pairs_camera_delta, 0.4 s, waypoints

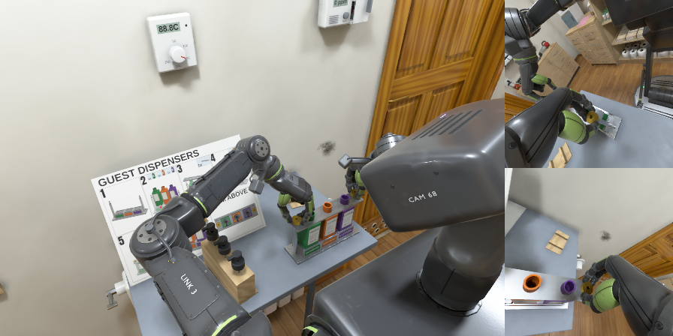R 293 68 887, 3 82 57, -12 -56 82, 16, tips 13 31 124, 24 62 124, 5 62 124, -10 42 57, -22 41 51. L 112 130 813, 5 81 58, -99 -3 13, 13, tips 21 -34 123, 25 -67 126, 4 -57 123, -10 -42 57, -22 -41 51. Base. Camera 1625, -4 -82 -58

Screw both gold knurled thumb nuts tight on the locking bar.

R: position x=-2 y=-1 z=-1 rotation rx=+0.3 ry=+5.1 rz=+3.6 grip=+10 thumb thumb_x=+0 thumb_y=-6 thumb_z=+0 index index_x=+0 index_y=+6 index_z=+0 middle middle_x=+0 middle_y=+6 middle_z=+0 ring ring_x=+0 ring_y=-1 ring_z=+1 little little_x=+0 little_y=+0 little_z=+0 | L: position x=+0 y=-2 z=-4 rotation rx=-0.1 ry=+5.0 rz=+4.4 grip=+11 thumb thumb_x=-3 thumb_y=+6 thumb_z=+0 index index_x=+0 index_y=-3 index_z=+0 middle middle_x=-1 middle_y=-9 middle_z=+1 ring ring_x=+0 ring_y=+1 ring_z=+0 little little_x=+0 little_y=+1 little_z=+0 | base forward=+0 left=+0 turn_left=+0.0
